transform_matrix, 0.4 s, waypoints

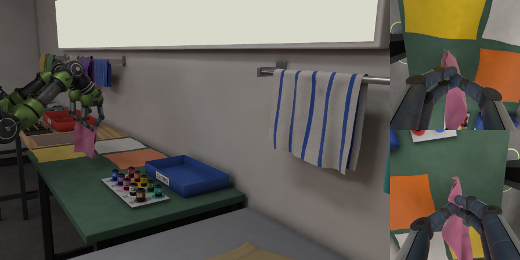R 469 -81 186, -1 0 -100, -100 3 1, 0, tips 0 -3 146, 12 8 147, -12 7 147. L 468 95 187, 0 0 -100, 100 0 0, 0, tips 0 0 141, 12 -5 143, -12 0 146. Base. Camera 41 -1515 487, 53 82 -21, 84 -54 0
right matrix: -0.034 -0.999 -0.008 0.469 -0.999 0.034 0.001 -0.081 -0.001 0.009 -1.000 0.186; gripper: 0.000; thumb: 0.000 -0.003 0.146; index: 0.012 0.008 0.147; middle: -0.012 0.007 0.147
left matrix: 0.001 1.000 -0.001 0.468 1.000 -0.001 -0.003 0.095 -0.003 -0.001 -1.000 0.187; gripper: 0.000; thumb: 0.000 0.000 0.141; index: 0.012 -0.005 0.143; middle: -0.012 0.000 0.146
base: 0.000 0.000 0.000

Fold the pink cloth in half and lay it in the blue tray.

right matrix: -0.043 -0.999 0.003 0.490 -0.999 0.043 0.001 -0.091 -0.001 -0.003 -1.000 0.192; thumb: 0.000 0.022 0.129; index: 0.012 -0.013 0.136; middle: -0.012 -0.014 0.136
left matrix: 0.001 1.000 -0.001 0.490 1.000 -0.001 -0.003 0.086 -0.003 -0.001 -1.000 0.193; thumb: 0.000 -0.014 0.133; index: 0.012 0.004 0.139; middle: -0.012 0.019 0.135
